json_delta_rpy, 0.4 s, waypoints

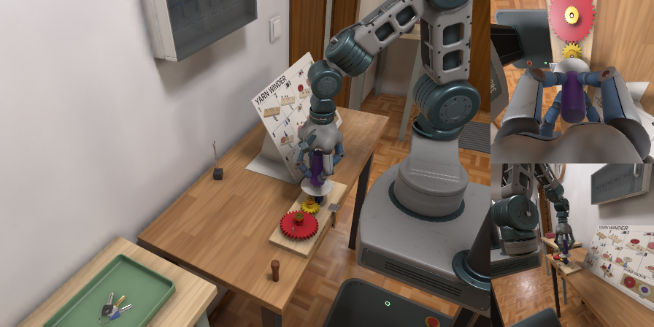R 325 -19 893, 1 0 -100, 71 -71 0, 32, tips 0 -25 155, 26 0 157, 0 26 156, -25 0 156. Base. Camera 56 713 1500, 45 -66 -60, -85 -52 -7

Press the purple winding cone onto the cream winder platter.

{"arm": {"position": {"x": -0.9, "y": 0.4, "z": -6.3}, "rotation": {"roll": 0.1, "pitch": 0.1, "yaw": 0.0}, "grip": 0.14, "thumb": {"thumb_x": 0.0, "thumb_y": -1.1, "thumb_z": 0.1}, "index": {"index_x": 1.1, "index_y": 0.0, "index_z": 0.0}, "middle": {"middle_x": 0.0, "middle_y": 1.1, "middle_z": 0.0}, "ring": {"ring_x": -1.1, "ring_y": 0.0, "ring_z": 0.0}}}
